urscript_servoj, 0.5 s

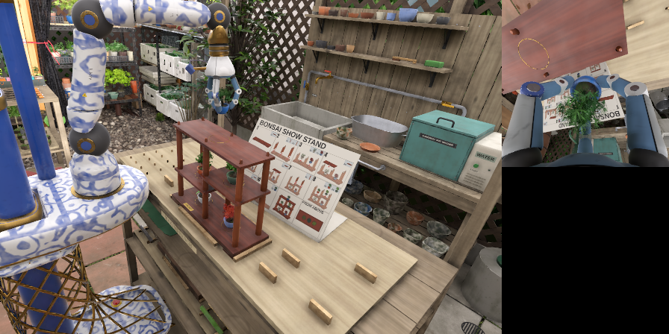R joints 26 4 1 88 -5 85 -63, 412 -187 372, 2 -10 -99, 78 62 -5, 40, tips 0 -28 146, 24 13 145, -25 14 145. Torso joints 580. Base. Camera -131 -947 640, 60 66 -46, 76 -64 8
servoj([0.4551, 0.0617, 0.0209, 1.5349, -0.0869, 1.4788, -1.1046])
rq_move(184)
set_thumb([0.000, -0.028, 0.146])
set_index([0.024, 0.013, 0.145])
set_middle([-0.025, 0.014, 0.145])
set_torso([0.580])
set_base([0.000, 0.000, 0.0000])

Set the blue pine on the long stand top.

servoj([0.6008, 0.0425, -0.1218, 1.5788, -0.0863, 1.4473, -1.2415])
rq_move(211)
set_thumb([0.000, -0.020, 0.144])
set_index([0.013, 0.008, 0.141])
set_middle([-0.015, 0.007, 0.141])
